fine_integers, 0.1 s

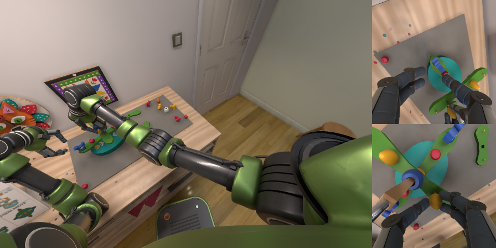R 563 322 188, -1 -6 -100, -13 -99 6, 15, tips 0 -15 146, 12 17 147, -12 16 146. L 500 456 211, 26 -3 -97, 96 -9 26, 28, tips 0 23 146, 12 -23 147, -12 -23 147. Base. Camera 106 -16 718, 58 -16 -80, -26 -97 0
56266,32217,18750,30788,-1966,-127,1511,0,-1532,14558,1152,1732,14689,-1152,1646,14569,50044,45624,21148,21672,19788,2548,2842,0,2282,14574,1151,-2274,14700,-1152,-2266,14699,0,0,0

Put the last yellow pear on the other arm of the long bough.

56412,32145,17978,30845,-1975,11,13,0,-936,14371,1151,1160,14504,-1152,1308,14462,50051,45603,21152,21658,19820,2560,2857,0,2307,14580,1151,-2264,14705,-1151,-2256,14704,0,3,-2
